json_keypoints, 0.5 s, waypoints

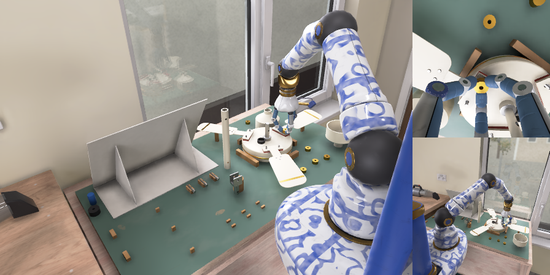R 534 -284 101, -1 0 -100, -5 100 0, 15, tips 0 -16 146, 14 7 146, -13 8 146. Base. Camera -174 554 733, 72 -47 -52, -58 -81 -8
{"arm": {"points": [534.9, -283.1, 221.2, 534.7, -301.2, 101.3, 532.9, -265.9, 101.2], "thumb": [0.0, -15.7, 146.0], "index": [14.1, 6.6, 145.6], "middle": [-13.4, 8.1, 145.6]}, "base": [0.0, 0.0, 0.000]}

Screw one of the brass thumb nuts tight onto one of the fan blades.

{"arm": {"points": [535.1, -283.2, 222.1, 524.8, -287.9, 102.2, 543.1, -277.7, 102.0], "thumb": [0.0, -0.9, 138.1], "index": [-4.9, -1.4, 134.6], "middle": [3.5, -2.9, 134.7]}, "base": [0.5, -0.8, 0.000]}
